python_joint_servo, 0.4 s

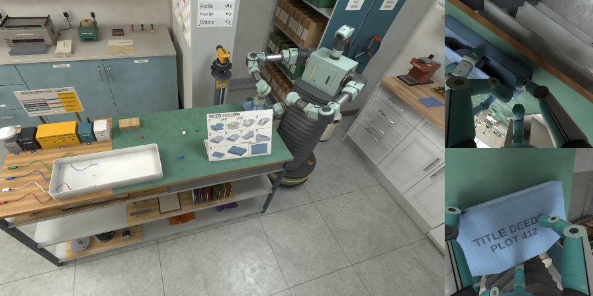R joints 82 43 -100 109 -134 115 10, 413 -263 46, -19 -23 -96, -92 -31 25, 124, tips 0 -99 137, 39 23 146, -56 34 147. L joints 79 6 -106 112 -154 72 -138, 403 -143 43, 27 -43 -86, -46 73 -51, 10, tips 0 0 146, 17 -9 108, -16 -10 108. Torso joints 383. Base. Camera 1660 519 1162, -51 -43 -74, -72 69 10
right.servo_j([1.427, 0.756, -1.749, 1.906, -2.345, 1.998, 0.169])
right.gripper.move(0.124)
right.move_thumb(0.000, -0.099, 0.137)
right.move_index(0.039, 0.023, 0.146)
right.move_middle(-0.056, 0.034, 0.147)
left.servo_j([1.386, 0.102, -1.854, 1.959, -2.688, 1.252, -2.416])
left.gripper.move(0.010)
left.move_thumb(0.000, 0.000, 0.146)
left.move_index(0.017, -0.009, 0.108)
left.move_middle(-0.016, -0.010, 0.108)
torso.move(0.383)
base.move(0.000, 0.000, 0.000)

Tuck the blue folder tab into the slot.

right.servo_j([1.390, 0.810, -1.693, 1.891, -2.305, 1.963, 0.205])
right.gripper.move(0.132)
right.move_middle(-0.071, 0.037, 0.145)
left.servo_j([1.380, 0.099, -1.859, 1.954, -2.686, 1.253, -2.416])
left.gripper.move(0.015)
left.move_thumb(0.000, 0.009, 0.151)
